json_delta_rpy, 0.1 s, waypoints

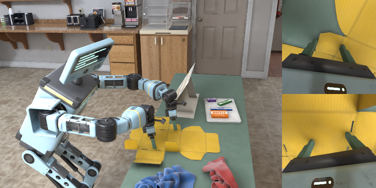R 586 -29 16, 15 4 -99, 26 -96 0, 100. L 694 172 18, 16 -1 -99, 17 -99 3, 73. Base. Camera 836 -1436 952, -20 89 -40, 98 19 -5

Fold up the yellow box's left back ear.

{"right": {"position": {"x": -0.1, "y": 1.1, "z": -10.6}, "rotation": {"roll": -0.1, "pitch": 0.0, "yaw": 0.3}}, "left": {"position": {"x": 0.3, "y": -22.4, "z": 29.8}, "rotation": {"roll": -1.1, "pitch": 0.1, "yaw": -0.1}, "grip": 0.65}, "base": {"forward": 0.0, "left": -0.2, "turn_left": 0.0}}
